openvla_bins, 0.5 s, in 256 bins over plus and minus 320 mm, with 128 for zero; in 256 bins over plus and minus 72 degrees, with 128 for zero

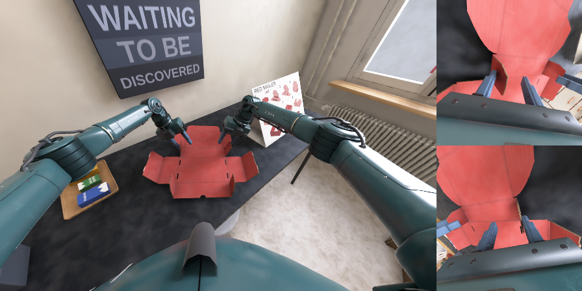R 37 -13 679, -43 69 58, 90 27 33, 53. L -158 -7 670, 43 65 63, 90 -36 -25, 53. Base. Camera 520, 0 -74 -67

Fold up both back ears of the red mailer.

111 137 134 129 126 130 101 146 135 136 128 130 126 103 128 128 128
